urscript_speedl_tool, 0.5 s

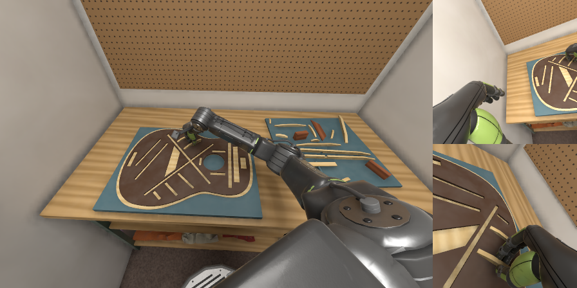R -109 529 529, 6 100 5, -60 -1 80, 4, tips 15 36 124, 24 55 125, 6 55 125, -10 42 57, -22 41 53. L -425 147 107, 16 99 4, 33 -2 -95, 96, tips 15 12 123, 21 -106 124, 4 -106 125, -13 -107 122, -28 -104 102. Base. Head -29 46. Camera 1434, 0 72 70, 100 0 0

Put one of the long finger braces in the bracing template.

speedl(in_tool([0.000, 0.000, 0.000, 0.00, 0.00, 0.00]), a=5) # right
rq_move(218) # right
set_thumb([-0.002, -0.029, 0.005]) # right
set_index([0.002, 0.018, 0.002]) # right
set_middle([0.002, 0.018, 0.003]) # right
set_ring([0.000, 0.000, 0.000]) # right
set_little([0.000, 0.000, 0.000]) # right
speedl(in_tool([0.000, 0.000, 0.000, 0.00, 0.00, 0.00]), a=5) # left
rq_move(0) # left
set_thumb([0.000, 0.000, 0.000]) # left
set_index([0.000, 0.000, 0.000]) # left
set_middle([0.000, 0.000, 0.000]) # left
set_ring([0.000, 0.000, 0.000]) # left
set_little([0.000, 0.000, 0.000]) # left
set_base([0.000, 0.000, 0.000])
set_head([0.00, 0.00])
